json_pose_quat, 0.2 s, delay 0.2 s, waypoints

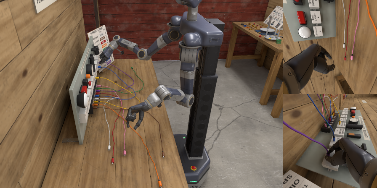R 662 -365 974, 76 1 -65, -2 100 0, 0, tips 18 37 124, 17 59 126, 6 45 63, -10 43 56, -22 41 51. L 419 489 972, 33 69 -64, -90 43 0, 12, tips 15 -27 125, 15 -66 125, 6 -44 75, -10 -40 66, -21 -40 59. Base. Camera 424 1415 1733, -5 -85 -52, -100 6 0
{"right": {"position": [0.662, -0.365, 0.974], "rotation": [0.419, -0.007, 0.908, 0.005], "gripper": 0.000, "thumb": [0.018, 0.037, 0.124], "index": [0.017, 0.059, 0.126], "middle": [0.006, 0.045, 0.063], "ring": [-0.010, 0.043, 0.056], "little": [-0.022, 0.041, 0.051]}, "left": {"position": [0.419, 0.489, 0.972], "rotation": [0.358, -0.484, 0.766, 0.225], "gripper": 0.012, "thumb": [0.015, -0.027, 0.125], "index": [0.015, -0.066, 0.125], "middle": [0.006, -0.044, 0.075], "ring": [-0.010, -0.040, 0.066], "little": [-0.021, -0.040, 0.059]}, "base": [0.000, 0.000, 0.000]}

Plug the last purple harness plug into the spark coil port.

{"right": {"position": [0.668, -0.367, 0.975], "rotation": [0.423, -0.003, 0.906, 0.000], "thumb": [0.020, 0.070, 0.108], "index": [0.023, 0.023, 0.107], "little": [-0.021, 0.041, 0.051]}, "left": {"position": [0.420, 0.489, 0.971], "rotation": [0.361, -0.479, 0.768, 0.226], "index": [0.015, -0.066, 0.126], "middle": [0.006, -0.044, 0.074], "ring": [-0.010, -0.040, 0.065]}, "base": [0.000, 0.001, 0.000]}
